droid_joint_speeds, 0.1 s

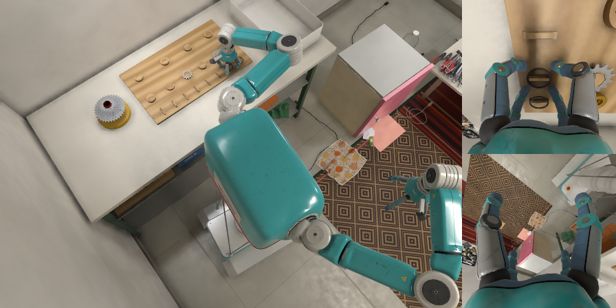R joints 113 84 -81 114 -60 98 145, 376 -304 282, 0 0 -100, 0 100 0, 126, tips 0 -73 123, 72 0 123, 0 72 123, -72 0 123. L joints 93 29 121 116 93 76 18, 214 600 29, 0 -1 -100, -81 59 0, 52, tips 0 33 123, 33 0 123, 0 -33 123, -33 0 123. Torso joints 386. Base. Camera -237 -268 1332, 17 33 -93, 87 -49 -1

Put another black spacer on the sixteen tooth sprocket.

[0.00, 0.00, 0.00, 0.00, 0.00, 0.00, 0.00, 0.00, 0.000, 0.000, 0.000, 0.000, 0.000, 0.000, 0.000, 0.000, 0.000, 0.000, 0.000, 0.000, 0.00, 0.00, 0.00, 0.00, 0.00, 0.00, 0.00, 0.60, 0.000, -0.028, -0.006, -0.020, 0.000, 0.004, 0.000, 0.027, 0.000, 0.021, 0.000, -0.003, 0.000, 0.000, 0.000, 0.00]
